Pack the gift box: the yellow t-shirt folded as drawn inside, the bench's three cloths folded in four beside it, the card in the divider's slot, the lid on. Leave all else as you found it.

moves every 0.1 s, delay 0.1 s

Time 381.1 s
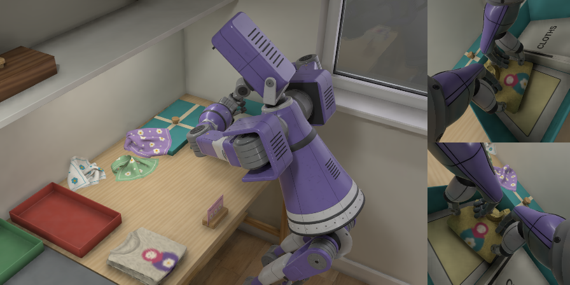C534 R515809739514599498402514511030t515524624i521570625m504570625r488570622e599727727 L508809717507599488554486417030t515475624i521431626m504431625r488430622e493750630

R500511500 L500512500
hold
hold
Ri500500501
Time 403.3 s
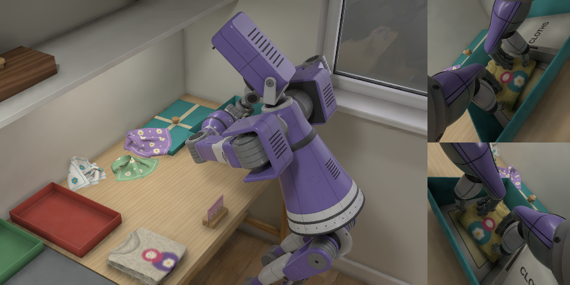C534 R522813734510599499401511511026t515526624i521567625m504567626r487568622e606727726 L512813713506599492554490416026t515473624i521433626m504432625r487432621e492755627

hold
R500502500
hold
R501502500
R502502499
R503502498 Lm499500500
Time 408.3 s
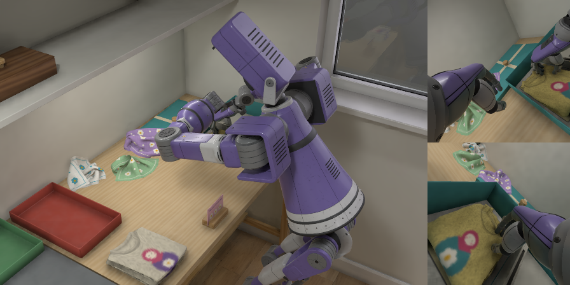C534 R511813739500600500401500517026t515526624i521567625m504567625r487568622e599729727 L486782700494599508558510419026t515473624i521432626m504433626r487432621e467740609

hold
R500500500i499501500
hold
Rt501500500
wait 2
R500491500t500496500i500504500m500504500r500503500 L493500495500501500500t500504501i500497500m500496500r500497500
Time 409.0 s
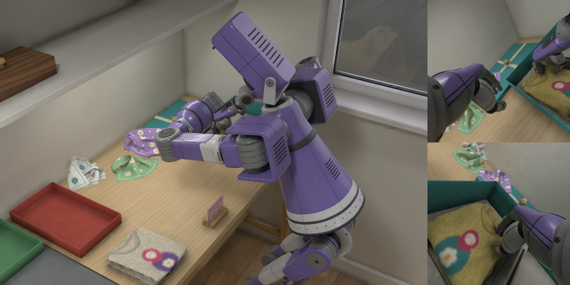C534 R511813739500600500402500517026t515526624i520567625m504567625r487568622e599729727 L486782700494599508558510419026t515473624i521432626m504433626r487432621e467740609

R499480499t500495500i500505500 L484500489500502500500
R498469498 L475500482500503500500t500503500
R497464495t500499500i501501500 L470500478500504500500
R495461493500500502500 L465500476500505500500e483495463
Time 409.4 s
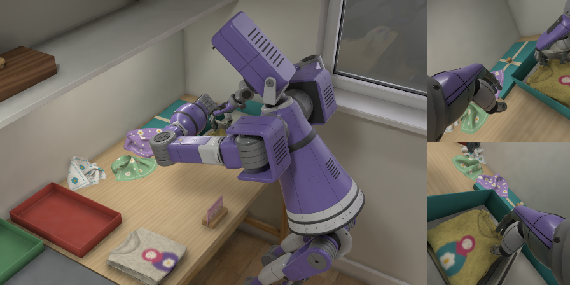C534 R510804739500600500402500518035t515522624i521572625m504571625r487571622e602727727 L479782695494599508555510417033t515477625i521429626m504429626r487429621e464740603

R492460490500500503500i500499500 L462501476500506500500e484493461
R488466486501500504500 L462500477500507500500e487493462
R484476482501500503500 L462500478500507499500e490494465
R478486479500499503500 L462501479500506499500e492494468
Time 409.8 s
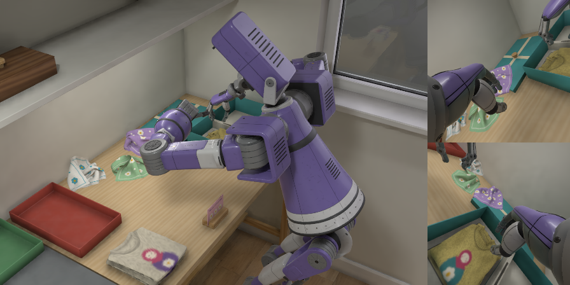C534 R506789734496600501402495518034t515522624i521571625m504571625r487571622e605724726 L464782685495599509548510413033t515477624i521429626m504429626r487429621e458738588

R474494476500498502500 L464503480500506500500e494495472
R469498473500498502500e472503506 L464504481500506500500e496495475
R466498472e467503506 L466504483500505500500e498497479
R463499471500498502500e463505505 L466505484500505500500e499497482
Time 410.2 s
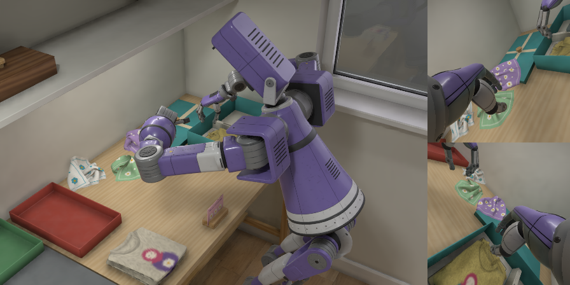C534 R497786725493600501401493516034t515522624i521571625m504571625r487571622e597725728 L451783678496599509541510409033t515477624i521429626m504429626r487429621e455735576

R461499470 L467508485500505500500e499497485
R459499471500498502500 L468508486500505500500
R460500473 L470508488500505500500
R462502476501498501500 L472508491500505500500
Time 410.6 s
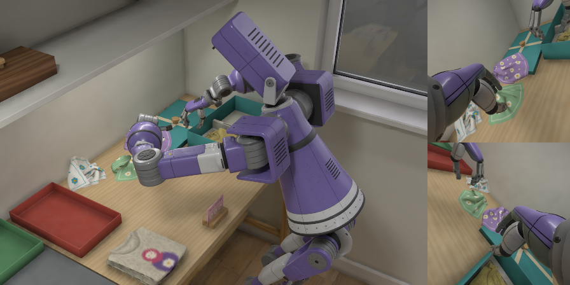C534 R478786711491600501401491513034t515522624i521571625m504571625r487571622e580727729 L435786671497599510533510406033t515477624i521429626m504429626r487429621e455734569

R463503478 L472508492501505500500
R463507480500498501500 L473510493500505500500
R463511481e462507489 L475512494500505501500
R462515483500498501500e460508486 L476513496500505501500
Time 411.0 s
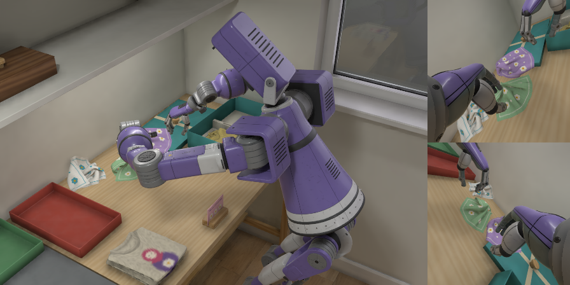C534 R463788702490600501401490511034t515522624i521571625m504571625r487571622e564731726 L424790667498599510526510404033t515477624i521429626m504429626r487429621e455735569

R462516484e462509484 L477514496500505500500
R464518486500498500500 L478514497500504500500
R468516489 L481513499500504500500
R475514492 L485510500500503501500
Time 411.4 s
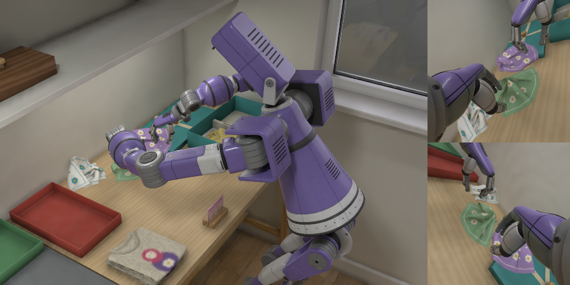C534 R447795696490600500401490508034t515522624i521571625m504571625r487571622e548734720 L415796666498599510520510403033t515477624i521429626m504429626r487429621e456739574

R482511494500499501500 L491508500500502501500
R491505497 L496504500
R497501499
hold
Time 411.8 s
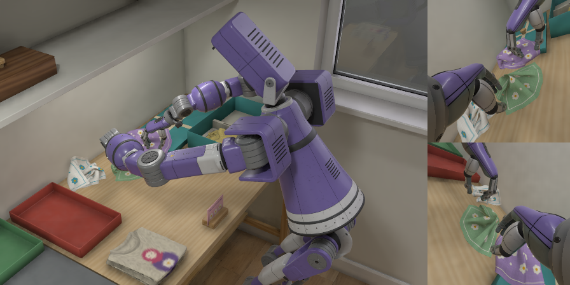C534 R441798694490599500401490507034t515522624i521571625m504571625r487571622e540737715 L411798666498599510517511402033t515477624i521429626m504429626r487429621e457741578

hold
R498508501500500499500 L499508502499501500500
R497517502500499498500 L498517504498501499500
R495526503500498497500 L497526506496502499500
R494530503500498496500 L496529506496502499500
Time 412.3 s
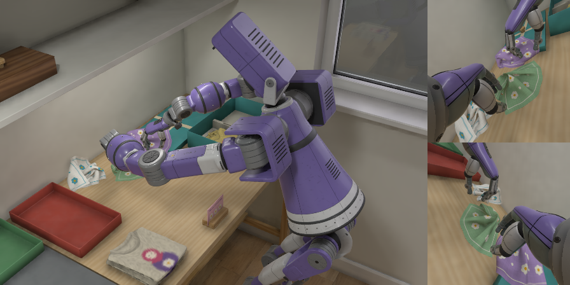C534 R440800694491600500401491507034t515522624i521571625m504571625r487571622e539738713 L411800666498600510516510402033t515477624i521429626m504429626r487429621e458743581

R495527502500498496500 L497527505496502500500
R498523501 L499523503497501500500
R500518501e495505494 L499518501
R500514500500500499500e496503495 L500514500
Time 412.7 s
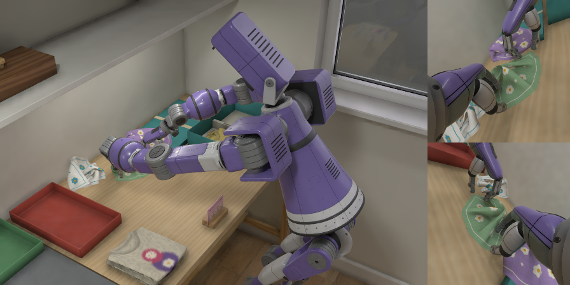C534 R439812695496600500400496504034t515522624i521571625m504571625r487571622e535743709 L410812668500600504514504401033t515477624i521429626m504429626r487429621e462746594

R499508500 L500509500
R500505499 L500506500
R500502500
Rr501501500
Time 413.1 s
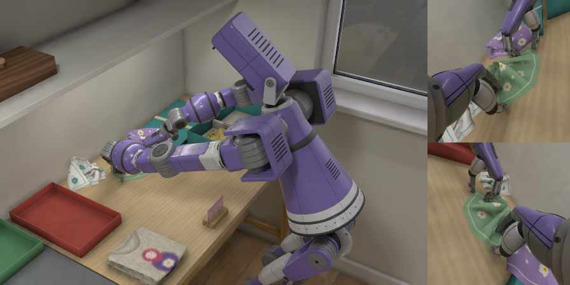C534 R439816695497600500400497504034t515522624i521571625m504571625r487571621e534744707 L410816668500600504514504401033t515477624i521429626m504429626r487429621e464747598

hold
hold
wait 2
R499502500t500504500i500495500m500495500r499495500 L500502501t500495500i500506500m500505500r500504500
R497502500 L500502502
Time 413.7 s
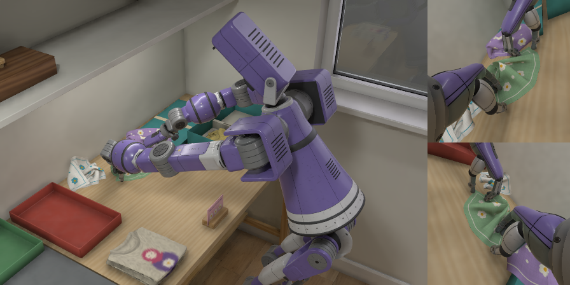C534 R439816695497600500400497504033t515523624i521571625m504571625r488571621e534744707 L410816668500600503514503401033t515478624i521429626m504429625r487429621e464747598

R496502500i500495500m500495500r500495500 L499502503i500506500m500505500r500504500
R496502501t500505500i500495500m500495500r500495500 L499503504t500495500i500506500m500506500r500504500
R496502501t500505500i500495500m500495500r500495500 L499502504t500495500i500506500m500505500r500504500
R496502501t500505500i500495500m500495500r500495500 L500503504t500495500i500506500m500505500r500504500e508495519
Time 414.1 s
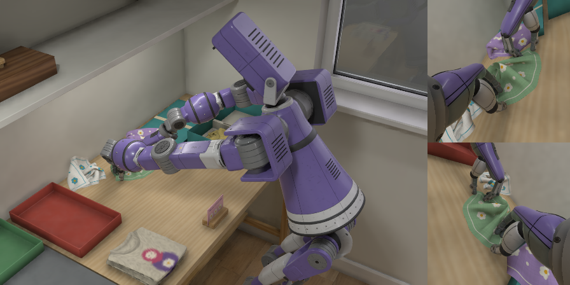C534 R437816695497600500400497504024t515525625i521564625m504564625r487564621e533744706 L410816669500600503514503401023t515475625i521438626m504437626r487435621e465746601

R496502501t500506500i500495500m500495500r500495500 L500502503t500494500i500506500m500506500r500504500e508495517
R496502501t500506500i500495500m500495500r500495500 L500502503t500493500i500506500m500505500r500504500e506498511
R496502501t500506500i500495500m500495500r500495500 L500502502t500493500i500507500m500506500r500504500
R497503501t500507500i500494500m500494500r500495500 Lt500493499i500507499m500506499r500504500
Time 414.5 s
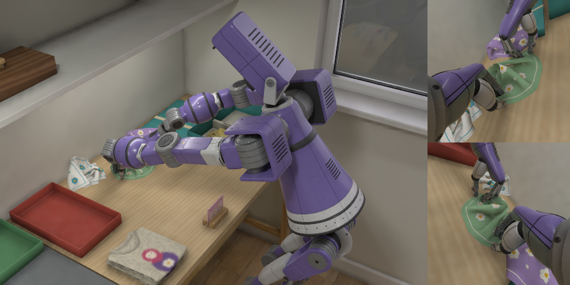C534 R436816695497600500400497504015t515529625i521559626m504559626r487559622e531744705 L410816670500600503514503401013t515471625i521444626m504442626r487439621e468744607

Rt500508499i500494500m500494500r500495500 Lt500492499i500507498m500506499r500504500
R499503500t500508499i500494500m500494500r500495500 Lt500493500m500505500r500504500
Rt500509499i500494499m500494500r500495500 L500502501t500494500m500504500r500504500
Ri500495499m500495500r500495500 Lt501492499m500505500r500505500
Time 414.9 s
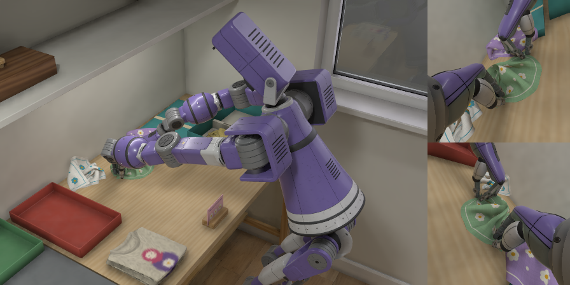C534 R436816695497600500400497504000t515535625i521551626m504551626r487552622e531744704 L410816671500600503514503401000t514465625i521451625m504449626r487445621e468745608

Rt500506500r500496500 Lt501490498r500505500
Rt501508499 Lt501491498i500501500m500501499r500506500
Rt501509499 Lt502480493i499508497m500505497
R500502501t501509499 L498501500t503468487i498516493m501508495e498502493
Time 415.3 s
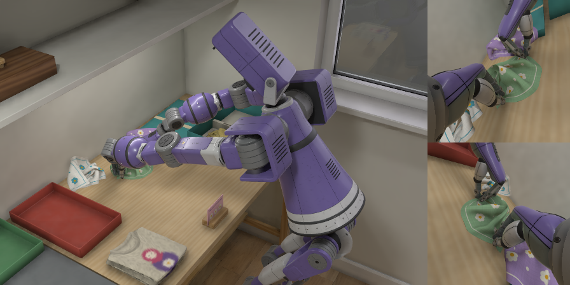C534 R436816695497600500400497504000t514539626i521549625m504547626r487547622e531744704 L410816671500600503514503401000t515464626i521449626m504450626r487451622e468744608

R500498500500501501500t501513496i499494498m500497498 L498497500501498501500t505462482i498520491m501511494e487506473
R501492500501502502500t503525489i498487494m501493496 L502492498501497501500e481507454
R502485499501502503500t505536482i497478489m501490493 L506486496502495500500i498521490m502511494e481503450
R504481497500503503500t505536483m501490494 L507482496503494500500t505463482e485499458
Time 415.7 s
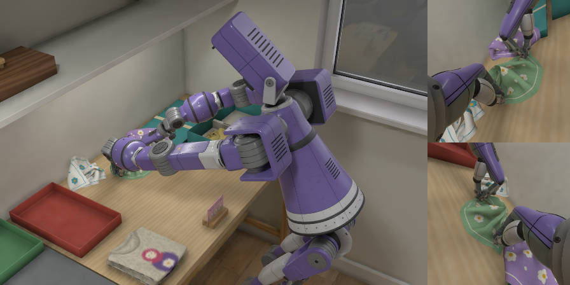C534 R436814695495600501400495505000t514543625i518551626m504547626r487547622e532743706 L410814670499600504516504401000t515462625i520449626m502453624r487453621e464746598

R504479498500503503500t505535483m500490494 L506479496503493500500m502509495
R504480498500503503500 L506480496503494500500
R503486499 L505486497502496500500
R502491499500501501500t500498500i499500500m498503500r500504500 L503490498502497500500
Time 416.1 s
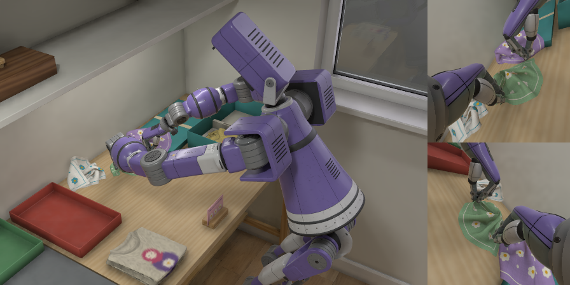C534 R437806694491600501401491510000t515546625i522551626m505547626r487547622e535741710 L412806669498600508525508404000t516461625i521448626m506452625r487453621e459744583

R501496500
Rt499498500m499503500r500503500
Rt500500499
Rt500501499
Rt500503499i500498499m500499500
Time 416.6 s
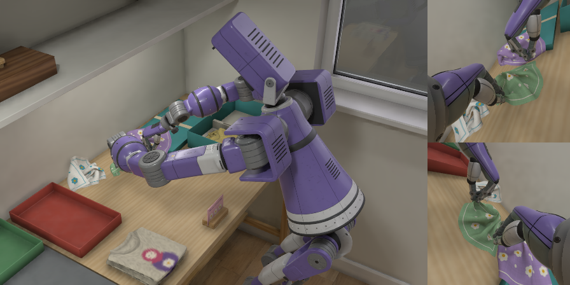C534 R438804694490600501401490510000t514542625i522552626m504550626r487551622e536740711 L413804669497600509527509404000t516461625i521448626m506452625r487453621e458743580

Rt501504499i499497499
Rt501505499m500499499
Rt501504499
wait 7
Ri500497499m500499500
hold
hold
Rt500503499i500498499
hold
hold
Ri500497499
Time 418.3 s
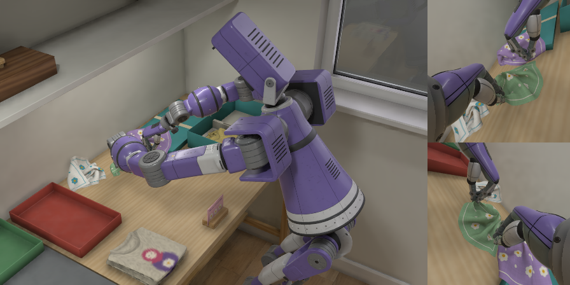C534 R438805693491600501401490510000t514542625i522552626m504550625r487551622e536740711 L413804669497600509527509404000t516461625i521448626m506452625r487453621e458743580

Rt501504498
hold
Rt501504499i499497499
Rt501505499i499496499
hold
Rt501504499i499497499
Rt501502499i500498499
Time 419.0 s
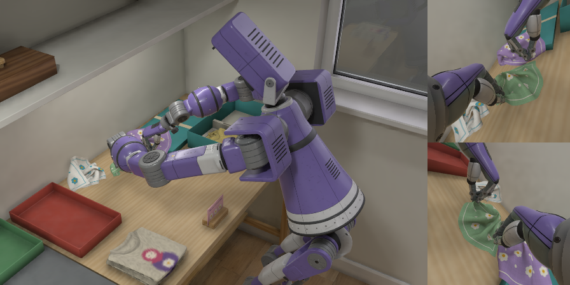C534 R438805693491600501401490510000t514543624i522552626m504550625r487551622e536740711 L413804669497600509527509404000t516461625i521448626m506452625r487453621e458743580

hold
Rt501503499
Rt501504498i500497499
Ri499497499
Rt501505499
hold
R498501500t501500500i500502500m500504500r500505501
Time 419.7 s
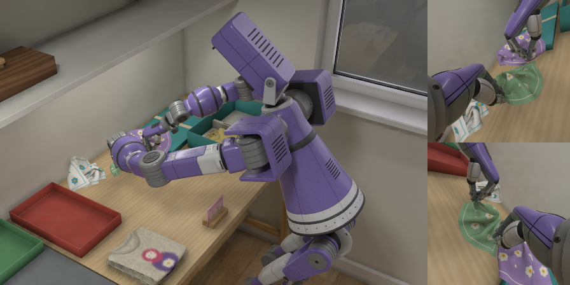C534 R438805693491600501401490510000t514542624i521552626m504550625r487551622e536740711 L413804669497600509527509404000t516461625i521448626m506452625r487453621e458743580

R496502501500501499500t500487500i501513501m500510500r500515501
R495504501t500476500i501522500m500520501r500525501
R494505502t500477500i499518500m500522500r500519500
R493507502500500499500i499513499r500511499
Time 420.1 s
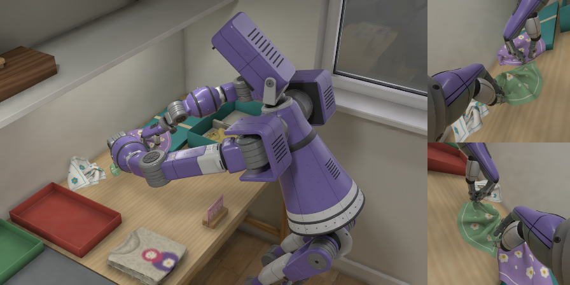C534 R437805694491600501401491511006t515536624i522559626m504557625r487561623e535740710 L413804669497600509527509404000t516461625i521448626m506452625r487453621e458743580

R493507502r500504499
R494508502500501498500
R495508502
R495508502
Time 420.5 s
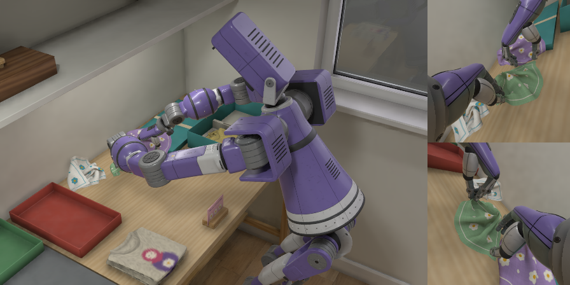C534 R434808695493600501401493511043t515518624i521576626m504576625r487577622e532741707 L413804669497600509527509404000t516461625i521448626m506452625r487453621e458743580

R496508501500500499500
R498508501
R499508500500500499500
R499509500500501499500
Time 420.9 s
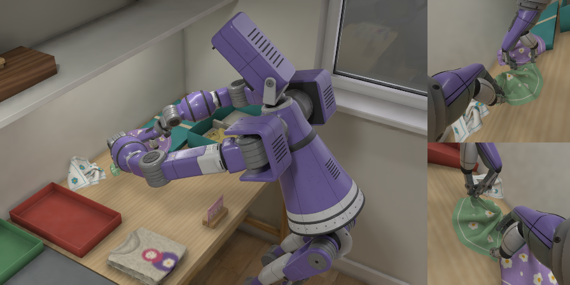C534 R432812695495600501401495512044t514517624i521576626m504576625r487577622e530743704 L413804669497600509527509404000t516461625i521448626m506452625r487453621e458743580

R499509500
R500509501
R500508500
R500506500
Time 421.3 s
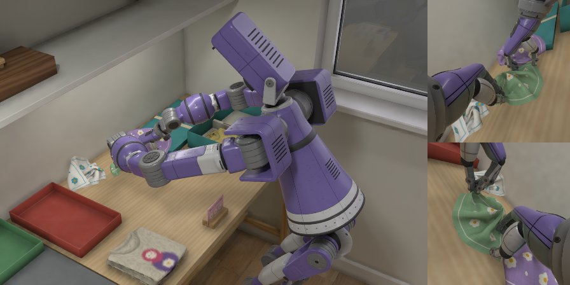C534 R432815695496600501401496513044t514517624i521576626m504576625r487577622e529745702 L413804669497600509527509404000t516461625i521448626m506452625r487453621e458743580

R500504500
Rt501501500
hold
hold
hold
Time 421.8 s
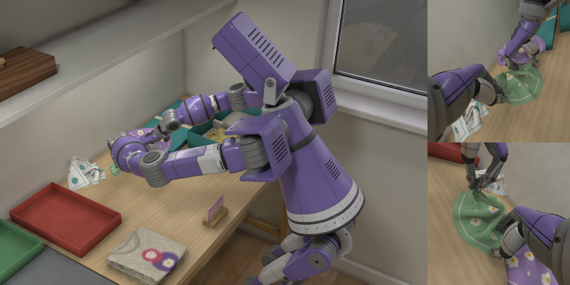C534 R432816695496600501401496512044t514517624i521576626m504576625r487577622e528746701 L413804669497600509527509404000t516461625i521448626m506452625r487453621e458743580

R500505500
Rt502501501e499499500
Rt501505501i500495500m500495500r500494500
R500505501t501505500
R499505501t501506500i500494500m500495500r500494500
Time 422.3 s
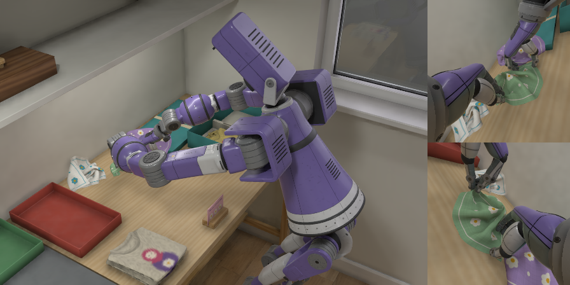C534 R432816695496600501401496512042t514517625i521574626m504574625r487574622e528745701 L413804669497600509527509404000t516461625i521448626m506452625r487453621e458743580

Rt501506500i500494500m500495500r500494500
R498505500i500494500m500495500r500494500
Rt501506500i500494500m500495500r500494500
R499505501t501507500i500494500m500495500r500494500
